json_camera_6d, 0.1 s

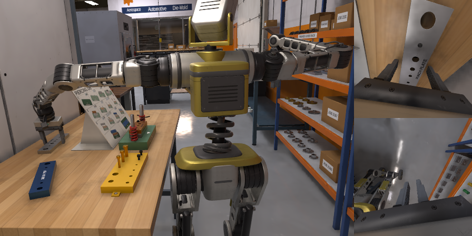R 478 -160 1319, 4 97 25, 90 -15 41, 18. L -582 110 1284, 3 88 48, -100 5 -4, 74. Base. Camera 1283, -4 -97 -25
{"right": {"position": [0.478, -0.160, 1.319], "rotation": [-0.437, -0.209, 0.875, 0.899, -0.148, 0.413], "gripper": 0.018}, "left": {"position": [-0.582, 0.110, 1.284], "rotation": [0.057, 0.481, -0.875, -0.998, 0.050, -0.037], "gripper": 0.074}, "base": [0.000, 0.000, 0.000]}

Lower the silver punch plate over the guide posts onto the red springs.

{"right": {"position": [0.478, -0.160, 1.319], "rotation": [-0.437, -0.208, 0.875, 0.899, -0.148, 0.413], "gripper": 0.018}, "left": {"position": [-0.582, 0.110, 1.284], "rotation": [0.056, 0.482, -0.874, -0.998, 0.049, -0.037], "gripper": 0.023}, "base": [0.000, 0.000, 0.000]}
